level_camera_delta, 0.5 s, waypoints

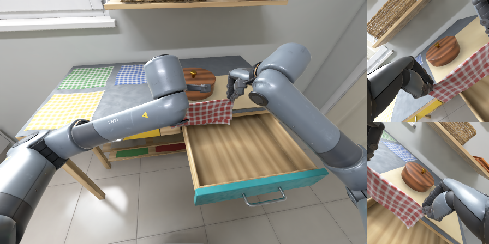R 172 311 448, -4 98 19, -22 -20 95, 0, tips 17 34 123, 23 46 123, 6 43 122, -14 43 56. L -32 314 418, -2 98 21, 9 21 -97, 0, tips 15 -35 123, 24 -48 124, 6 -46 123, -14 -43 56. Base. Head 0 45. Camera 1220, 0 71 71, 100 0 0

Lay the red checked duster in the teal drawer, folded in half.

R610535502500500500500t504530487i499485493m500490493r500500500 L611535502500500500500t505469486i499517492m500512493r500500500 E500500
